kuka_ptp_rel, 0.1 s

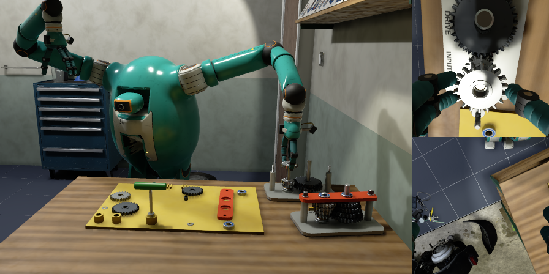R joints 107 72 -46 115 126 -115 -11, 314 -198 402, 0 0 -100, 0 100 0, 126, tips 0 -75 146, 12 74 147, -12 74 147. L joints 87 136 -112 100 -72 65 -1, 140 664 118, -1 -1 -100, 91 42 -2, 50, tips 0 35 145, 12 -32 146, -12 -32 146. Torso joints 480. Base. Camera 1348 933 507, -87 -42 -24, -44 90 1

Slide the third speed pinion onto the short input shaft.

L: PTP_REL {A1 -0.01, A2 -0.13, A3 -0.21, A4 -0.09, A5 0.03, A6 -0.21, A7 -0.05}
L: GRIP(35.2)
